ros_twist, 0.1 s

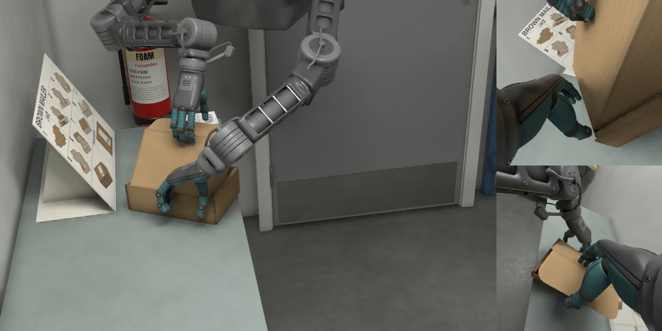R 540 121 998, -17 -2 -99, 98 9 -17, 79, tips 15 -1 125, 22 94 125, 4 94 125, -13 95 121. L 697 163 874, 14 -9 -99, -11 99 -11, 62, tips 15 -8 124, 21 -85 126, 4 -85 125, -13 -86 122. Base. Camera 2001 1034 1897, -76 -41 -51, -44 90 -5

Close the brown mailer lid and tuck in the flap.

right_twist: {linear: {x: 0.029, y: 0.003, z: -0.022}, angular: {x: 0.00, y: -0.07, z: 0.00}}
right_gripper: {position: 0.083}
right_thumb: {thumb_x: 0.000, thumb_y: -0.011, thumb_z: 0.000}
right_index: {index_x: -0.001, index_y: 0.017, index_z: 0.001}
right_middle: {middle_x: -0.001, middle_y: 0.021, middle_z: -0.002}
right_ring: {ring_x: 0.000, ring_y: 0.009, ring_z: 0.000}
left_twist: {linear: {x: -0.013, y: -0.001, z: 0.001}, angular: {x: 0.00, y: 0.00, z: 0.00}}
left_gripper: {position: 0.062}
left_thumb: {thumb_x: 0.000, thumb_y: 0.000, thumb_z: 0.000}
left_index: {index_x: 0.000, index_y: 0.000, index_z: 0.000}
left_middle: {middle_x: 0.000, middle_y: 0.000, middle_z: 0.000}
left_ring: {ring_x: 0.000, ring_y: 0.000, ring_z: 0.000}
cmd_vel: {linear: {x: 0.000, y: 0.000}, angular: {z: 0.00}}
